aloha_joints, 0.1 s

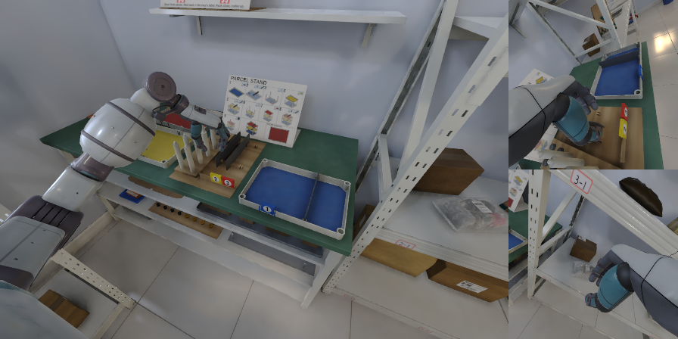R joints 35 81 19 118 78 -84 25, 590 -512 367, 2 1 -100, 100 0 2, 28, tips 21 34 153, 30 82 155, 6 82 155. L joints 56 51 -8 99 81 -87 -37, 703 408 166, 5 -1 -100, -57 82 -4, 40, tips 21 -28 153, 34 -88 154, 9 -88 154. Torso joints 450. Base. Head 23 42. Camera 208 32 593, 68 29 -67, 39 -92 0
[0.979, 0.898, -0.139, 1.730, 1.416, -1.510, -0.640, 0.34, 0.021, -0.028, 0.153, 0.034, -0.088, 0.154, 0.009, -0.088, 0.154, 0.611, 1.410, 0.325, 2.055, 1.363, -1.472, 0.436, 0.23, 0.021, 0.034, 0.153, 0.030, 0.082, 0.155, 0.006, 0.082, 0.155, 0.450, 0.000, 0.000, 0.000, 0.396, 0.734]

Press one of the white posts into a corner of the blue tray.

[0.961, 0.957, -0.092, 1.682, 1.432, -1.518, -0.630, 0.34, 0.021, -0.028, 0.153, 0.034, -0.088, 0.154, 0.009, -0.088, 0.154, 0.612, 1.413, 0.322, 2.055, 1.363, -1.470, 0.437, 0.24, 0.021, 0.034, 0.153, 0.030, 0.083, 0.155, 0.006, 0.081, 0.154, 0.450, 0.000, 0.000, 0.000, 0.398, 0.734]
